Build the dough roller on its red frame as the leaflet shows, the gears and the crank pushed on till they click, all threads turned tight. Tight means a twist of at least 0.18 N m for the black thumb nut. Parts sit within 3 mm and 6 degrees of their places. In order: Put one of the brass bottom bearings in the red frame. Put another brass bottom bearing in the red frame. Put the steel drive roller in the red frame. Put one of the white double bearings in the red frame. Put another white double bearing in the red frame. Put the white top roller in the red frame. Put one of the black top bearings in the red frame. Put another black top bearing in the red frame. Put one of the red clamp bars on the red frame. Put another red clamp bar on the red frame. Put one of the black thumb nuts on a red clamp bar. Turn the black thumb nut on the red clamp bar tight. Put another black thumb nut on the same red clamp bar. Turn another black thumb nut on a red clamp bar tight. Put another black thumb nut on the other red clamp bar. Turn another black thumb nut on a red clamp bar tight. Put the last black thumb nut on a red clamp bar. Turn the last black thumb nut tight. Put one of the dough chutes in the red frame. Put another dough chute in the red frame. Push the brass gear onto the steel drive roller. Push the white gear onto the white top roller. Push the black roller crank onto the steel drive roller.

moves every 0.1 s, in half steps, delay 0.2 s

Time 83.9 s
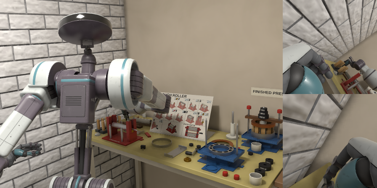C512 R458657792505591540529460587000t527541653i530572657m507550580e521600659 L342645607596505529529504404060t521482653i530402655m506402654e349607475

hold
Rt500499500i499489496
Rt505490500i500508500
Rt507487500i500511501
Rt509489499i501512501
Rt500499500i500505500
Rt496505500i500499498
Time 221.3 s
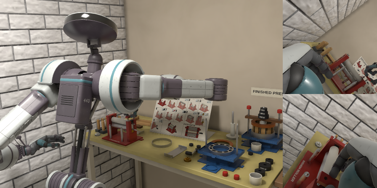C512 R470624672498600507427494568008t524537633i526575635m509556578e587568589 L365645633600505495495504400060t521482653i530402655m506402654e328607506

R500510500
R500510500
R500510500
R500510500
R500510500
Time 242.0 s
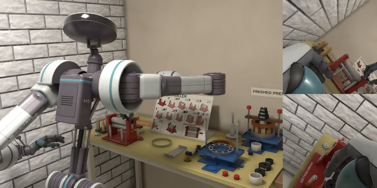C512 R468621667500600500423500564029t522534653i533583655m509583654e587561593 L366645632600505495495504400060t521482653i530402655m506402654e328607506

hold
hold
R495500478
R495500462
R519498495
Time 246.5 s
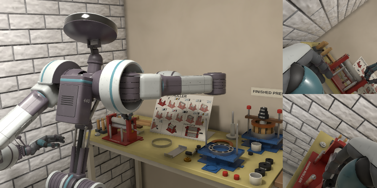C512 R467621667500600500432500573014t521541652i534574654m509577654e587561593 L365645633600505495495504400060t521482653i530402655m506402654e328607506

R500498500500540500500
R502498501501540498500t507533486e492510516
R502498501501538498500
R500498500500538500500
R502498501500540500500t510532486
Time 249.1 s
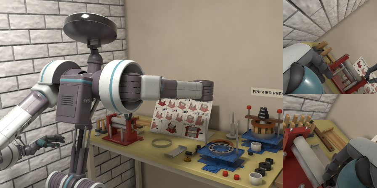C512 R467621667499600501517499599012t520542652i534573654m508576654e575572609 L365645633600505495495504400060t521482653i530402655m506402654e328607506

Rt511527490i497486495m500486494
Rt504511497i499495498m500494498
Rt500499500i500501500m501500500
Rm500501500
hold
Rt501500500i499501500m500501500
Rt501498500i499502500m500502500
Rt501493500i500508500m500507500
Rt502489500i500512499m501511499
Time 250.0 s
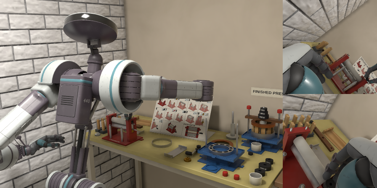C512 R467621667499600501517499598018t519539652i533576655m507579655e575572609 L365645633600505495495504400060t521482653i530402655m506402654e328607506

Rt501493501m501508500
Ri500504500m501502500
Rm501498501
Rt501500500
Ri500499500
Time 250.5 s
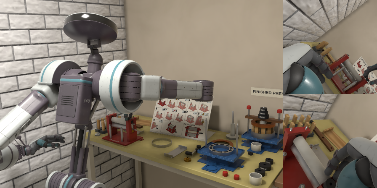C512 R467621667499600501517499598036t521530653i534587654m509587654e575573609 L365645633600505495495504400060t521482653i530402655m506402655e328607506

R500498500
R506482499498502499500
R515466495
R551466482500494500500
R590478464498486499500
R613488455500480500500e583514340
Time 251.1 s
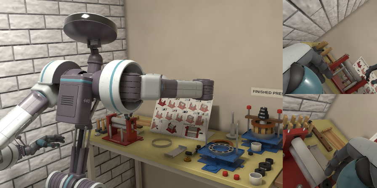C512 R469617666499600500517500598036t522530653i534586654m509586655e579569605 L365645633600505495495504400060t521482653i530402655m506402654e328607506

R617496455499476502500e568556318
R618502458499472502500e546572308
R615502458500470500500e530558307
R615502458499468497500e523512319
R613504457498466499500
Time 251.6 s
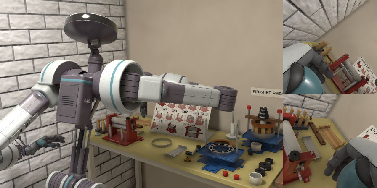C512 R499614655499600500496500600036t522530653i534586654m509586655e595580557 L366645632600505496495504400060t521482653i530402655m506402654e328607506

R616502457500464500500
R618502458499462502500
R618500458499462502500
R618500458500460500500
R618500458498458499500
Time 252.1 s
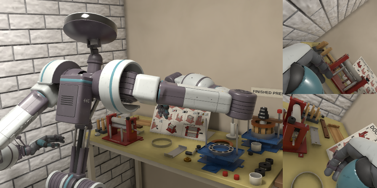C512 R531615643500600500462500593036t522530653i534586654m509586655e596567517 L365645632600505495495504400060t521482653i530402655m506402654e328607506

R618502458497458501500
R618502458497460501500
R618500458498460499500
R618502458498458499500
R618502458497460498500
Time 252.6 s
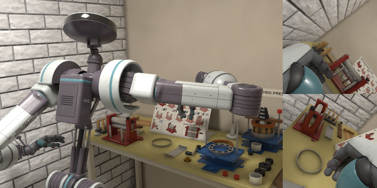C512 R563614632500600501431499572036t522530653i534586654m509586655e593560503 L365645633600505495495504400060t521482653i530402655m506402654e328607506

R616504457496462500500e505500515
R616504457496462500500
R618508458497464498500
R615516458497466498500
R615522458497468498500
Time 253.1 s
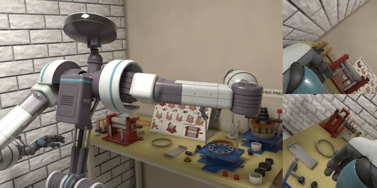C512 R595615620500600502410499543036t522530653i534586654m509586655e594561505 L365645633600505495495504400060t521482653i530402655m506402654e328607506

R614530460497472498500e510510541
R609542461495476497500e511510547
R603554463495480497500e508518547
R590576469495488497500
R572594474
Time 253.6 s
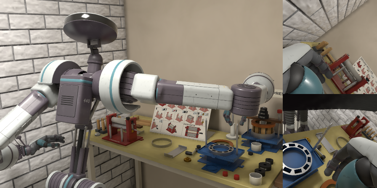C512 R626622608499600502402499518036t522530653i534586654m509586655e596565515 L365645633600505495495504400060t521482653i530402655m506402654e328607506

R546608483
R522608495498498496500
R504588500
R497558501e500514512
R497528501
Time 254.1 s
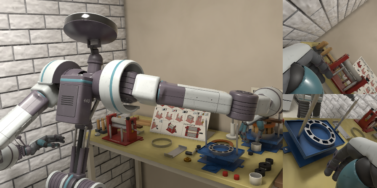C512 R641648603500600501401500515036t522530653i534586654m509586655e596574523 L366645632600505495495504400060t521482653i530402655m506402654e328607506

hold
R500502500
hold
hold
R499508502
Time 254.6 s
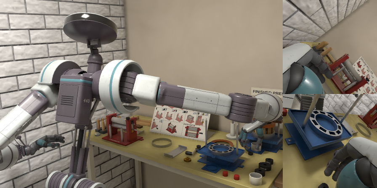C512 R640653603501600501401501514036t522530653i534586654m509586655e596575524 L365645633600505495495504400060t521482653i530402655m506402654e328607506

R496518502499500502500
R497528501
R499534502
R500530500
R500520500
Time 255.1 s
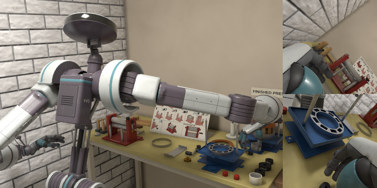C512 R640658603500600500401500514036t522530653i534586654m509586655e596577526 L365645633600505495495504400060t521482653i530402655m506402654e328607506

R500508500
hold
hold
Rm500498499
Rt500504500i500497500m500495499
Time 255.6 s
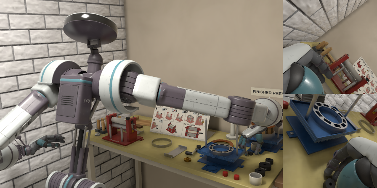C512 R640661604500600500401500514035t522530653i534586654m509586655e596578526 L365645633600505495495504400060t521482653i530402655m506402654e328607506

Rt500505500i500496500m500495500
Ri500496500m500496500
Rt500504500i500496500m500496500
Rt500504500i500496500m500495500
Rt500504500i500496500m500495500
Rt500504500i500496500m500495500
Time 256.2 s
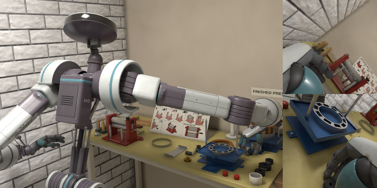C512 R640661604500600500401500514024t522536653i534580654m509579654e596578526 L365645633600505495495504400060t521482653i530402655m506402654e328607506

Rt499500500i500496500m500501500
Ri500496500m500501500
Rt500503499i500500499m500498499
Rt501509498i500499499m500495498
Rt501511497i499498499m500494498
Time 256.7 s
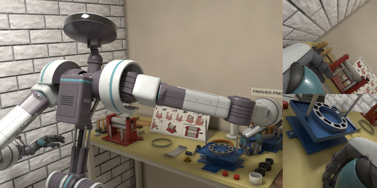C512 R640661604500600500401500514020t521536654i534575655m509577655e596578526 L365645633600505495495504400060t521482653i530402655m506402654e328607506

Rt501510498
Ri499496499
hold
hold
R500480500m499494498
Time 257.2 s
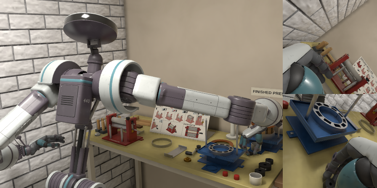C512 R640661604500600500401500514017t522539653i533576654m510576655e596578526 L365645633600505495495504400060t521482653i530402655m506402654e328607506

R500456500t501509498
R501420498500502500500t501510497
R497394501500504500500e506456475
R491382504500506500500t500511497i499495499
R479384508499508502500t500512497m500494498
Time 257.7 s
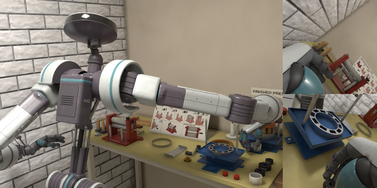C512 R640649604501600500401500515017t522539653i533576654m509576655e597572522 L366645633600505495495504400060t521482653i530402655m506402654e328607506

R455396519499508502500
R434410530500508500500t500511497
R416432540501508503500
R403448546501510503500
R397462549501510503500e497484482
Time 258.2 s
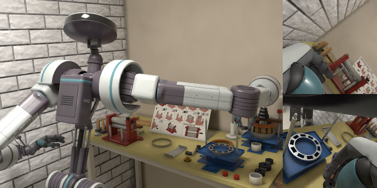C512 R629621609501600500403501522017t522539653i533576655m509576655e596564514 L366645633600505495495504400060t521482653i530402655m506402654e328607506

R392472549501510503500
R391482550502510501500
R390490549502512501500
R388494551502512504500
R388498551502512504500
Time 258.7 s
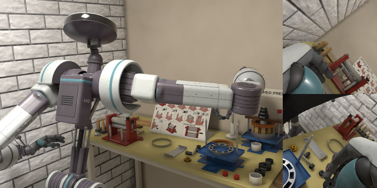C512 R600612622502600499405502531017t522539653i533576655m509576655e596562512 L365645633600505495495504400060t521482653i530402655m506402654e328607506

R390500552501512503500e504506524
R389502554502510501500e505506526
R387502553503510502500
R386502552502512504500
R388502551502512501500
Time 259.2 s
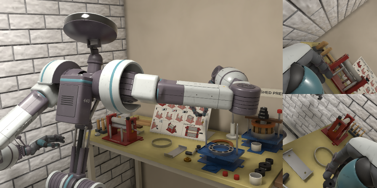C512 R570611635501600499409501541017t522539653i533576655m509576655e597565519 L365645633600505495495504400060t521482653i530402655m506402655e328607506

R390502552502512501500e506518555
R387502553503512502500e504516561
R387500553503510502500e501520571
R387500553502510501500e498522579
R387502553502510501500e496522587
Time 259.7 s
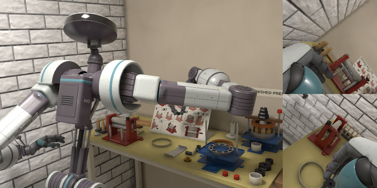C512 R540611648501600500414501551017t522539653i533576655m509576655e598570535 L366645633600505495495504400060t521482653i530402655m506402655e328607506

R387502553502510501500e493522592
R387500553503510502500e487522598
R387500553503508502500e481520603
R387502553502508501500e474520606
R387500553502508501500e467516611
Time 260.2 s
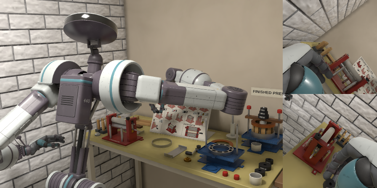C512 R510611662500600500419500559017t522539653i533576655m509576655e595575561 L366645633600505495495504400060t521482653i530402655m506402654e328607506

R388504551502506501500e462516611
R396514546502506501500e459522600
R412520540e459522581
R448526524502502501500
R479532511t499510497i500494498m499493497
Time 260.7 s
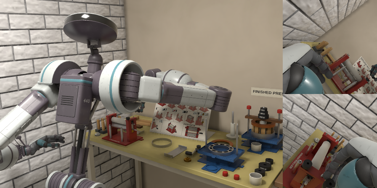C512 R481612675500600500423500564017t522539653i533576655m509576655e585580589 L365645633600505495495504400060t521482653i530402655m506402654e328607506

R496522502
R500508500
hold
hold
hold
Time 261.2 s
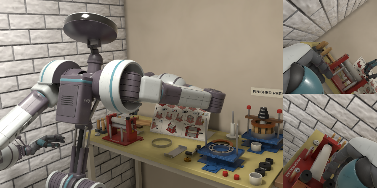C512 R476617677500600500424500565016t522539653i534575654m508576655e583582591 L366645632600505495495504400060t521482653i530402655m506402655e328607506

hold
R501502498501500503500
R503506499501500506500
R503508499503500507500
R503510499
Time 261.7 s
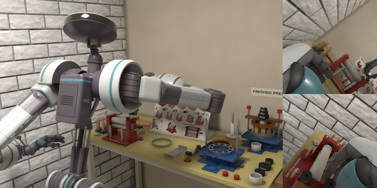C512 R476617677498600501424498565016t522539653i534575654m508576655e584583589 L365645633600505495495504400060t521482653i530402655m506402654e328607506

R501510498
R500510500
R500508500
R500510500
hold
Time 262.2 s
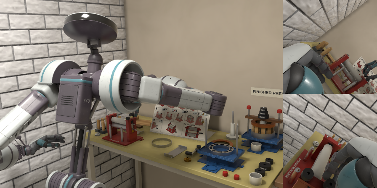C512 R476620677496600502424496565016t522539653i534575654m508576655e584585587 L365645633600505495495504400060t521482653i530402655m506402654e328607506

R500504500
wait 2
Rt500508498i499497499m500495498
Rt500503500i500499500m500498500
Rt500499500i500501500m500501500
hold
Rt500499500i500501500m500501500
Rt500499500i500501500m500501500
Rt500497500i500503500m500503500
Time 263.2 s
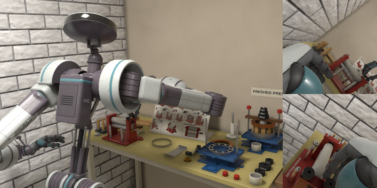C512 R476621677496600502424496565019t522537653i534577654m508578655e584586587 L365645633600505495495504400060t521482653i530402655m506402654e328607506

Rt500496500i500505500m500504500
Rt500497500i500503500
Ri500502500m500503500
Ri499501500
R499498502498500496500
R498498496495500492500i500501500
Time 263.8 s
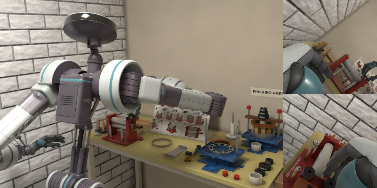C512 R476621677496600502424496565028t521534653i534581654m508582655e584586587 L365645633600505495495504400060t521482653i530402655m506402654e328607506

R495500478
R498500466499500497500m501500499
R523500498
R541500537m501494498
R520500555m500491498
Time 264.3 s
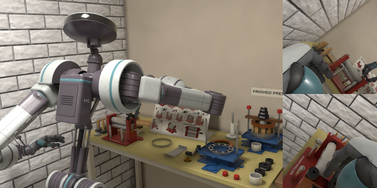C512 R476621674500600500423500564032t521534653i534582654m509590656e584585587 L365645633600505495495504400060t521482653i530402655m506402654e328607506

R483502543i498495499e482496541
R454504498m500499500e487500529
R447500453m500501500e497506505
R480498438e512504477
R520498456t505506500
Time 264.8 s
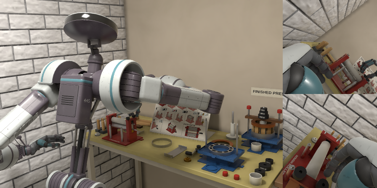C512 R474621680500600499424501565033t517529653i534582654m509582654e582585593 L366645633600505495495504400060t521482653i530402655m506402654e328607506

R551498506t501502500
R556500551m499499500
R525504562t499499500m498491499
R484504544i499496500m499494499
R452502494i499497500m500499500
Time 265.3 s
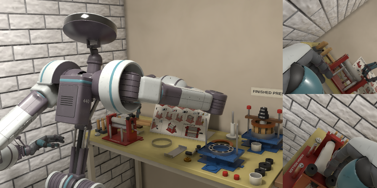C512 R480621679500600500423500564032t522534653i535588655m509585655e584584589 L365645632600505496495504400060t521482653i530402655m506402654e328607506

R446498450e497502505
R480498438t503502500
R520498456t505506499
R551500506t501502500
R556502551
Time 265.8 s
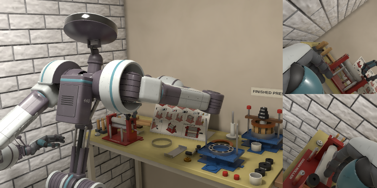C512 R473621673501600500424500564030t521532654i533582655m509582655e584584588 L365645632600505495495504400060t521482653i530402655m506402655e328607506

R525504562m499492498
R484504544m500495498
R452502494m500499499
R446498450e497502505
R480496438m500501501
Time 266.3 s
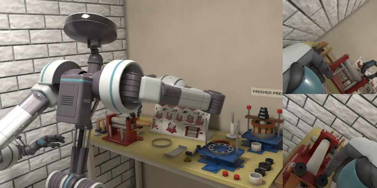C512 R477621682500600499424500564029t521533654i533583655m509582654e582585593 L366645633600505495495504400060t521482653i530402655m506402654e328607506

R520498456t505506499
R551500506t501502500
R556502551
R525504562t500499500m499492498
R484504544m499495498
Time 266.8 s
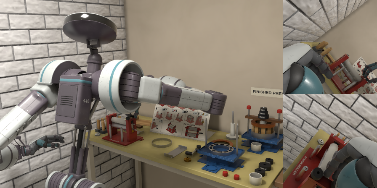C512 R478620675500600501423500564032t522534653i534583655m510590657e584584588 L365645632600505496495504400060t521482653i530402655m506402654e328607506

R452502494m500499499e485502528
R446498450e497502505
R480496438e512500477
R520500456t504506499e524498458
R551500508t501502500e518492467
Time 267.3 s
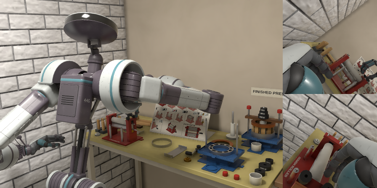C512 R472621676500600500423500564032t520530654i533583655m509582654e583584591 L366645633600505495495504400060t521482653i530402655m506402654e328607506

R556502551t500501500m500499500e506492494
R526502561m499492499
R483504543m499495499
R451500496i500496499m500499500
R447498456i500499500
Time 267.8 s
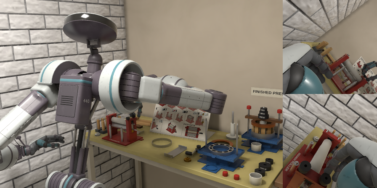C512 R479621681500600500423500564030t522533653i534584655m509583655e583584592 L366645633600505495495504400060t521482653i530402655m506402654e328607506

R484496462m500501500
R521498492t504506499
R530500509
hold
Rt500499500
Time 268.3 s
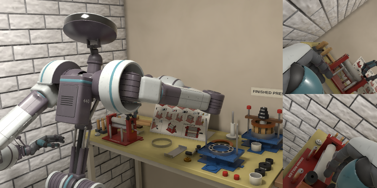C512 R475621677500600500424500565029t521533653i533582655m509583654e583584590 L365645632600505495495504400060t521482653i530402655m506402654e328607506

hold
hold
hold
R498502477
R498502461e513496475
